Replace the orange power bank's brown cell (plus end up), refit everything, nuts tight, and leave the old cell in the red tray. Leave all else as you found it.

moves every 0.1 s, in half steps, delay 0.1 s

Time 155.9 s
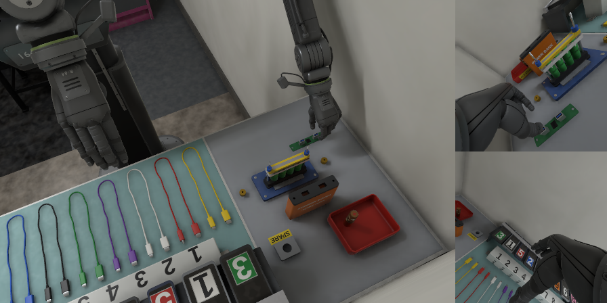C558 R450597323500600500539500408081t513490603i518589604m503590605r489590602l476588586e367532336 L548679376500600500460500592013t512479605i513442605m505464562r492466555l482467550e515591453

Lt500498500i500501500m500499500r500499500
L497500504t500494499i500505499m500500499r500500499
Lt500501500i500498500m500500501r500500501
Li500499500
Ll500500501
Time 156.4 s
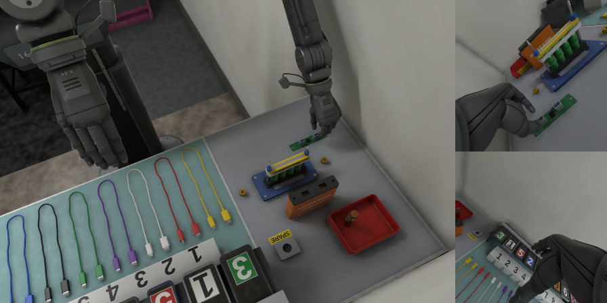C558 R450597323500600500539500408081t513490603i518589604m503590605r489590602l476588586e367532336 L549681379500600500460500592006t513474604i513447605m505463562r492466555l482467550e515591453

hold
hold
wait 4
L496514502500498500500
L497528504500496500500t500497500i500501500
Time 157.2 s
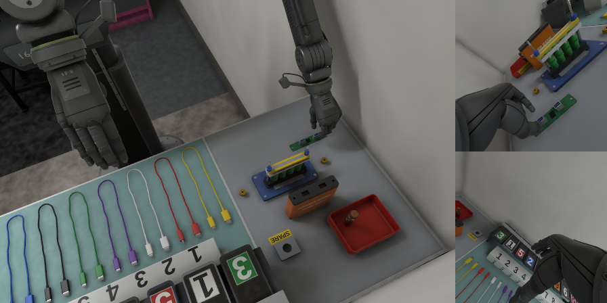C558 R450597323500600500539500408081t513490603i518589604m503590605r489590602l476588586e367532336 L549681379500600500460500592010t513477604i513445605m505464563r492466556l482467550e515591453

L497534504t500495500i500503500
L496530502
L496518502t500495500i500504500
Lt500496500i500504500
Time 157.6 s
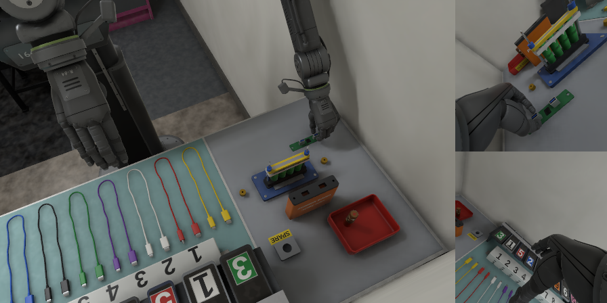C558 R450597323500600500539500408081t513490603i518589604m503590605r489590602l476588586e367532336 L549687379500600500459500591005t513473604i513447605m505464563r492466556l482467550e515594451

Lt500496500i500504500
Lt499496500i500504500
L496498500t500496500i501504500
Lt500497499i500503499r500500499l500500499
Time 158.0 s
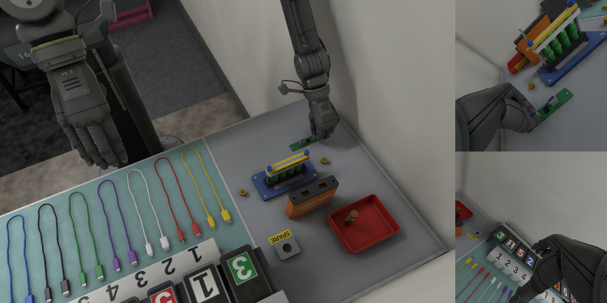C558 R450597323500600500539500408081t513490603i518589604m503590605r489590602l476588586e367532336 L549687379500600500459500591000t513469605i513451606m505464563r492466556l482467550e515595451

Lt501493497i501507497m500500497r500500497l500500498
Ll501500498
Lt501491497i501508497l501500498
Li501507498m500500497r500500498l501500498
